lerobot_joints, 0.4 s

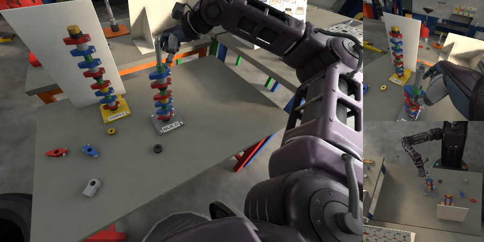R joints 99 66 -80 106 91 -60 53, 523 -189 1016, 0 50 -87, 100 0 0, 29, tips 12 11 105, 13 68 106, 5 37 56, -8 34 49, -18 34 45. Torso joints 551. Base. Head -28 52. Camera 117 -38 1265, 54 -29 -79, -47 -88 0
{"j1.pos": 98.6, "j2.pos": 65.6, "j3.pos": -80.2, "j4.pos": 106.2, "j5.pos": 91.3, "j6.pos": -60.2, "j7.pos": 53.2, "grip.pos": 36, "thumb_x.pos": 12.3, "thumb_y.pos": 10.7, "thumb_z.pos": 104.7, "index_x.pos": 12.6, "index_y.pos": 67.8, "index_z.pos": 105.7, "middle_x.pos": 5.4, "middle_y.pos": 36.9, "middle_z.pos": 56.5, "ring_x.pos": -8.0, "ring_y.pos": 34.1, "ring_z.pos": 49.0, "little_x.pos": -18.1, "little_y.pos": 34.2, "little_z.pos": 45.0, "t1.pos": 551.4, "forward.pos": 0.0, "left.pos": 0.0, "turn_left.pos": 0.0, "pan.pos": -28.0, "tilt.pos": 52.0}

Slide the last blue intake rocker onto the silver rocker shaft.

{"j1.pos": 102.0, "j2.pos": 70.4, "j3.pos": -76.3, "j4.pos": 105.7, "j5.pos": 98.7, "j6.pos": -66.7, "j7.pos": 47.0, "grip.pos": 44, "thumb_x.pos": 12.3, "thumb_y.pos": 5.3, "thumb_z.pos": 104.4, "index_x.pos": 12.7, "index_y.pos": 72.9, "index_z.pos": 105.4, "middle_x.pos": 5.4, "middle_y.pos": 36.4, "middle_z.pos": 61.3, "ring_x.pos": -8.0, "ring_y.pos": 33.6, "ring_z.pos": 52.5, "little_x.pos": -18.2, "little_y.pos": 33.4, "little_z.pos": 48.3, "t1.pos": 551.4, "forward.pos": 0.0, "left.pos": 0.0, "turn_left.pos": 0.0, "pan.pos": -28.0, "tilt.pos": 52.0}
